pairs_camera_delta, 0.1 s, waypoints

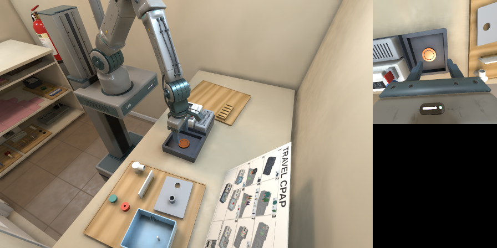R -22 45 761, 3 70 71, -46 64 -61, 62. Base. Camera 679, -2 -70 -71

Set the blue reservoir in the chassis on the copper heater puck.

position x=-34 y=+52 z=-56 rotation rx=+0.5 ry=+13.8 rz=+14.0 grip=-47 | base forward=+0 left=+0 turn_left=+0.0
